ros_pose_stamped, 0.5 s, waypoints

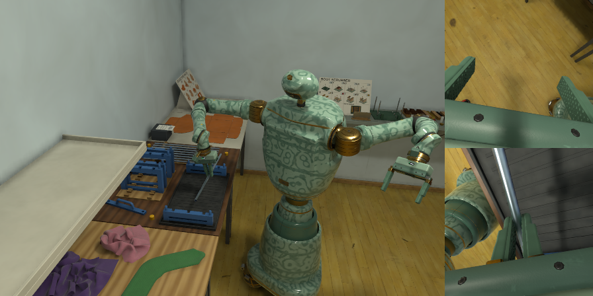R 382 -289 120, -13 16 -98, 48 -86 -20, 10. L 243 526 343, 63 0 -78, -18 -97 -15, 110. Base. Camera 1374 756 1004, -64 -62 -46, -70 71 2
right_pose: {position: {x: 0.3825, y: -0.2892, z: 0.1196}, orientation: {x: -0.962, y: -0.252, z: 0.041, w: 0.092}}
right_gripper: {position: 0.0098}
left_pose: {position: {x: 0.2433, y: 0.5260, z: 0.3425}, orientation: {x: -0.936, y: 0.111, z: -0.332, w: 0.041}}
left_gripper: {position: 0.1100}
base: {forward: 0.0000, left: 0.0000, turn_left: 0.000}

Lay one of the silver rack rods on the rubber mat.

right_pose: {position: {x: 0.4036, y: -0.2510, z: 0.0832}, orientation: {x: -0.946, y: -0.306, z: 0.034, w: 0.102}}
right_gripper: {position: 0.0000}
left_pose: {position: {x: 0.2432, y: 0.5261, z: 0.3425}, orientation: {x: -0.936, y: 0.111, z: -0.333, w: 0.040}}
